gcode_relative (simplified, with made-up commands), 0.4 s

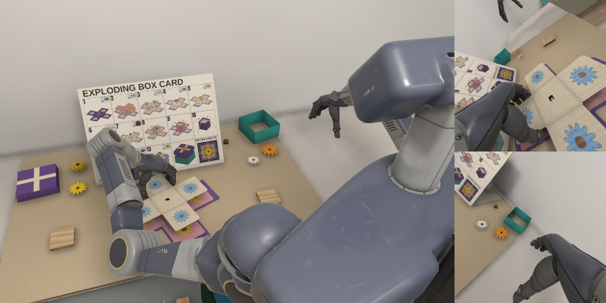R 498 -320 172, 0 0 -100, 100 0 0, 96, tips 15 -12 123, 21 106 124, 4 106 125, -13 107 122, -28 104 102. L 593 213 54, 0 -1 -100, -9 100 -1, 72, tips 15 -4 125, 21 -91 125, 4 -91 125, -13 -90 121, -28 -89 109. Camera -149 405 816, 67 -38 -64, -48 -87 2

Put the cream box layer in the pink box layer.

T2 G91 G1 X0.2 Y-0.2 Z-19.5 A0.0 B0.0 C0.0 S57.2
